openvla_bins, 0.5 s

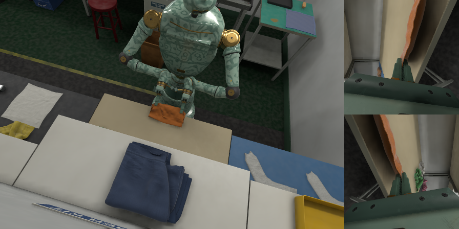R -109 -72 1302, -27 96 -3, -3 -4 -100, 4. L 63 -19 1298, -28 96 -1, 4 2 100, 3. Base. Camera 1198, 10 -45 -89

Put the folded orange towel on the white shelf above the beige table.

124 137 83 128 128 128 13 123 138 85 128 128 128 7 128 128 128
